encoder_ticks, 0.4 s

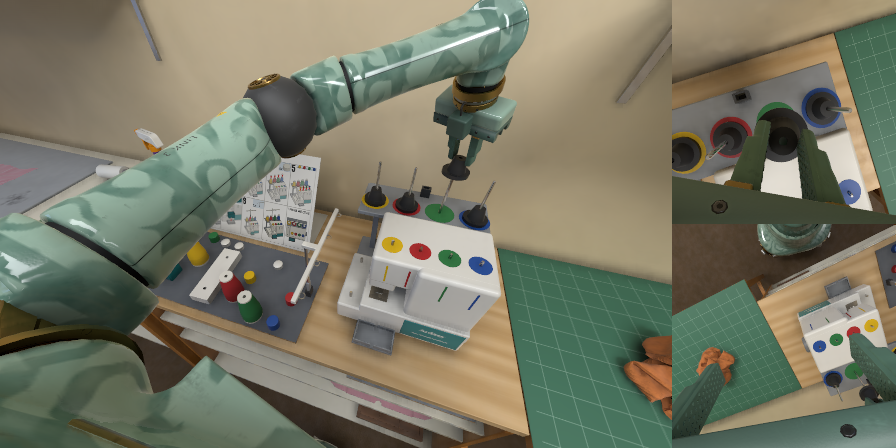R joints 154 29 -96 90 -94 143 -168, 323 -129 644, 0 0 -100, 0 100 0, 110. L joints 100 8 -76 56 110 -106 -118, 641 48 392, 32 -10 -94, -32 -95 -1, 25. Torso joints 366. Base. Head 30 45. Camera 127 40 646, 62 35 -70, 50 -87 0
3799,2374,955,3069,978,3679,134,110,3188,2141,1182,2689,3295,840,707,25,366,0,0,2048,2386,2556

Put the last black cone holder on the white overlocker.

3799,2374,954,3069,978,3679,134,110,3177,2146,1180,2700,3283,851,707,16,366,0,0,2048,2386,2555
